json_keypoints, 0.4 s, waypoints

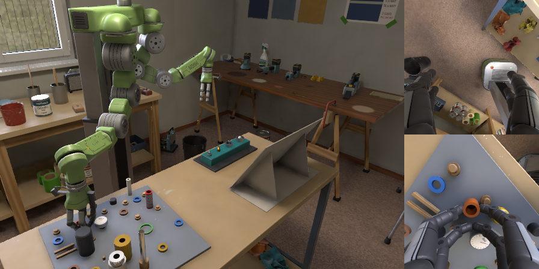R 94 -637 35, 0 0 -100, -7 100 0, 24, tips 19 -20 147, 18 20 146, -18 7 142, -18 -6 142. L 345 400 168, 0 0 -100, 0 -100 0, 126, tips 18 74 147, 18 -74 147, -18 -74 147, -18 74 147. Base. Camera 597 -1323 751, -14 89 -44, 99 17 2
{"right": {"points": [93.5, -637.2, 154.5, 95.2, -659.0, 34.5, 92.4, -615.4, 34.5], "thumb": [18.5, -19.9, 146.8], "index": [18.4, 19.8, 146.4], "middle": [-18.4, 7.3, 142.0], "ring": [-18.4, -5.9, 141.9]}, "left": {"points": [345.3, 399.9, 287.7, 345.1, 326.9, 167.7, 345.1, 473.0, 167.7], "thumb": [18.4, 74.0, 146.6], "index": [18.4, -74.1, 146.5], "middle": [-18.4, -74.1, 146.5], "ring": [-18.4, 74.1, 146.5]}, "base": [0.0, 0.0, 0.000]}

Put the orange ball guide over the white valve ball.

{"right": {"points": [93.6, -637.1, 157.7, 94.9, -651.5, 37.7, 93.0, -622.6, 37.7], "thumb": [18.5, -9.9, 143.7], "index": [18.4, 5.0, 141.6], "middle": [-18.4, 7.6, 142.6], "ring": [-18.4, -7.4, 142.4]}}
